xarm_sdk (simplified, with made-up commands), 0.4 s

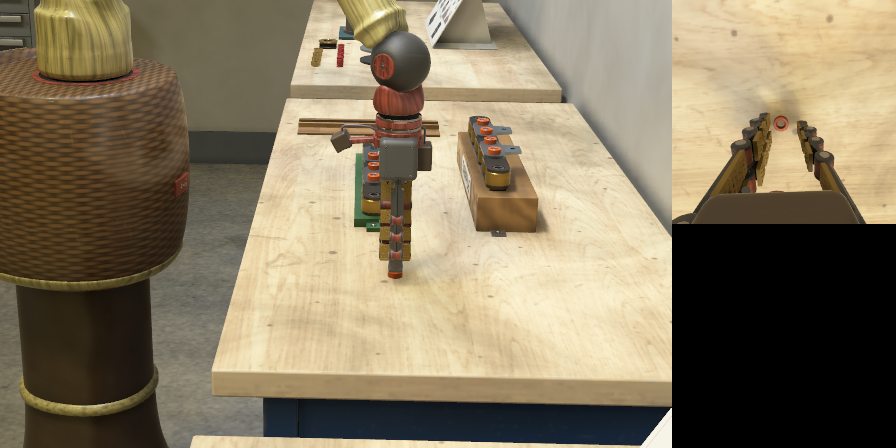R 629 -261 39, 1 1 -100, 21 -98 0, 35. Base. Camera 891 -1743 623, -22 92 -34, 97 23 1
arm.set_servo_cartesian([628.9, -261.1, 38.9, -179.7, -0.4, 11.9])
arm.set_gripper_position(225)
base.move(0.0, 0.0, 0.0)

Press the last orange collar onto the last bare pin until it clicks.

arm.set_servo_cartesian([629.2, -256.7, 23.9, -180.0, -0.6, 11.8])
arm.set_gripper_position(58)
base.move(0.1, 0.0, 0.0)
